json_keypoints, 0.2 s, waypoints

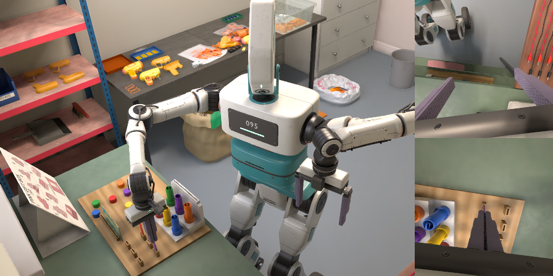R 555 -153 104, 0 0 -100, 96 -27 0, 2. L 289 333 285, 0 0 -100, 0 100 0, 128. Base. Camera 1161 690 1259, -60 -53 -60, -61 79 -9
{"right": {"points": [554.1, -153.5, 223.7, 544.2, -150.0, 103.7, 565.1, -156.0, 103.7]}, "left": {"points": [288.8, 332.7, 404.6, 288.8, 406.7, 284.6, 288.9, 258.7, 284.6]}, "base": [0.0, 0.0, 0.000]}

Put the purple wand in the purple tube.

{"right": {"points": [554.1, -153.5, 229.0, 545.0, -150.2, 109.0, 564.2, -155.7, 109.0]}, "left": {"points": [289.2, 332.8, 404.3, 289.1, 406.8, 284.3, 289.3, 258.8, 284.4]}, "base": [-0.1, 0.0, 0.000]}
